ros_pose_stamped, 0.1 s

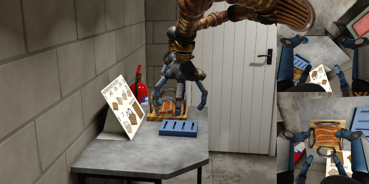R 562 -524 240, 1 -13 -99, 70 71 -9, 116, tips 0 -68 179, 68 0 179, 0 68 179, -67 0 179. L 465 200 302, 7 -8 -99, 0 100 -8, 137, tips 0 79 179, 79 0 179, 0 -78 179, -79 0 178. Base. Camera 363 1433 682, 20 -94 -26, -98 -20 -3
right_pose: {position: {x: 0.5617, y: -0.5237, z: 0.2396}, orientation: {x: 0.378, y: 0.923, z: -0.060, w: 0.031}}
right_gripper: {position: 0.1164}
right_thumb: {thumb_x: 0.0000, thumb_y: -0.0675, thumb_z: 0.1786}
right_index: {index_x: 0.0681, index_y: 0.0000, index_z: 0.1785}
right_middle: {middle_x: 0.0001, middle_y: 0.0684, middle_z: 0.1788}
right_ring: {ring_x: -0.0671, ring_y: -0.0001, ring_z: 0.1787}
left_pose: {position: {x: 0.4648, y: 0.2000, z: 0.3020}, orientation: {x: 0.000, y: 0.998, z: -0.041, w: 0.036}}
left_gripper: {position: 0.1372}
left_thumb: {thumb_x: 0.0000, thumb_y: 0.0787, thumb_z: 0.1786}
left_index: {index_x: 0.0785, index_y: 0.0002, index_z: 0.1790}
left_middle: {middle_x: 0.0002, middle_y: -0.0781, middle_z: 0.1790}
left_ring: {ring_x: -0.0788, ring_y: -0.0004, ring_z: 0.1784}
base: {forward: 0.0000, left: 0.0000, turn_left: 0.000}

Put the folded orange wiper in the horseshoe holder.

right_pose: {position: {x: 0.5347, y: -0.5134, z: 0.2815}, orientation: {x: 0.375, y: 0.926, z: -0.030, w: 0.022}}
right_gripper: {position: 0.1158}
right_thumb: {thumb_x: 0.0000, thumb_y: -0.0673, thumb_z: 0.1786}
right_index: {index_x: 0.0689, index_y: 0.0001, index_z: 0.1786}
right_middle: {middle_x: 0.0001, middle_y: 0.0680, middle_z: 0.1788}
right_ring: {ring_x: -0.0675, ring_y: -0.0001, ring_z: 0.1787}
left_pose: {position: {x: 0.4639, y: 0.1999, z: 0.3024}, orientation: {x: 0.000, y: 0.998, z: -0.042, w: 0.037}}
left_gripper: {position: 0.1376}
left_thumb: {thumb_x: 0.0000, thumb_y: 0.0789, thumb_z: 0.1786}
left_index: {index_x: 0.0789, index_y: 0.0002, index_z: 0.1790}
left_middle: {middle_x: 0.0002, middle_y: -0.0784, middle_z: 0.1790}
left_ring: {ring_x: -0.0791, ring_y: -0.0004, ring_z: 0.1784}
base: {forward: -0.0001, left: 0.0000, turn_left: 0.000}
